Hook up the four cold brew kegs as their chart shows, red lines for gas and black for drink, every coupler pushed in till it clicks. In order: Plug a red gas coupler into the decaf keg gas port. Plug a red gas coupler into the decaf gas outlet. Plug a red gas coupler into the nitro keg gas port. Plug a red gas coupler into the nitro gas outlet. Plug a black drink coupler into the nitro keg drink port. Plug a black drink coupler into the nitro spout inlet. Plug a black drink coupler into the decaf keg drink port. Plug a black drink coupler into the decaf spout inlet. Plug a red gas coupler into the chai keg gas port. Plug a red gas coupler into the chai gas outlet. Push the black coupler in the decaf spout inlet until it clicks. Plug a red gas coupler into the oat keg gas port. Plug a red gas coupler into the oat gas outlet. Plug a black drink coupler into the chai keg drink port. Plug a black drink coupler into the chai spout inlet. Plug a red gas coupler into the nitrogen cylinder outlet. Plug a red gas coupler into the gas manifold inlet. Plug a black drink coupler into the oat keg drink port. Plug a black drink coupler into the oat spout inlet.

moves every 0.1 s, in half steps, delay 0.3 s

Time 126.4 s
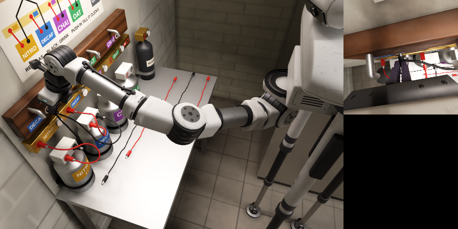C547 R396650396454588512527501596019e502630361

R507488497500502500500
R519466494500506500500
R540448492500510500500e525474471
R563446493502514501500e538472449
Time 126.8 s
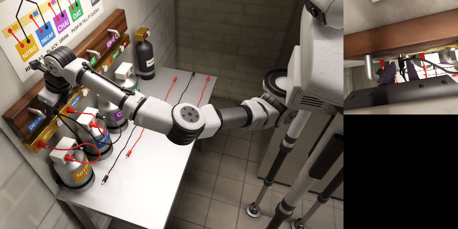C547 R395650396454588512527501596028e502630361

R584462496502520501500e548488429
R599486499502524501500e554510416
R608504503502526501500e558522414
R611516505502526501500e560528418
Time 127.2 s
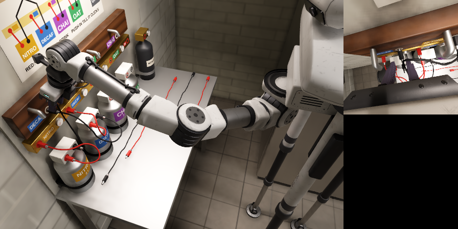C547 R404642394455588515534501594028e508626351

R611518505500528500500e558530428
R610522507501528498500e558534435
R607526514501530498500e551538445
R603536524501530498500e545542453
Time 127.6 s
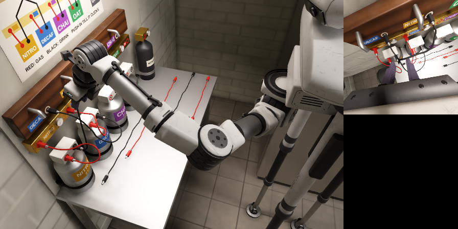C547 R425643395457587523550502587028e520631335

R593544538501532498500e531544466
R580554554501532498500e519546477
R564562565501530498500e502546490
R551568573501528498500e491544499
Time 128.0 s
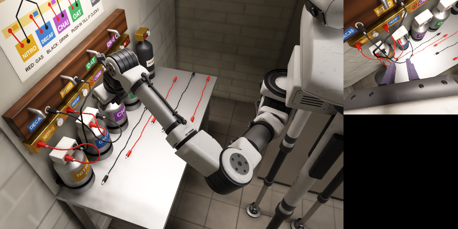C547 R446648398462587532566502575028e529639326

R544568577503528500500e484544506
R542568579503528500500
R541568578502528501500
R541566578500528500500
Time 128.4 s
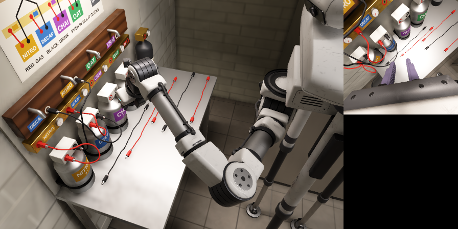C547 R458660411469587539580501560028e528647325

R541568578500526500500
R541568578503526500500e473532525
R541568578503526500500
R539566576503528500500
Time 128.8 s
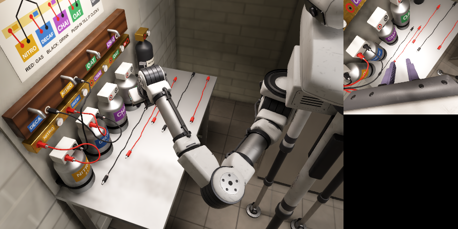C547 R466674427477586545590501544028e523656329

R538568578502528501500
R534566577502526501500e464534541
R529568577500526500500e463532542
R519568577501526498500e460534553
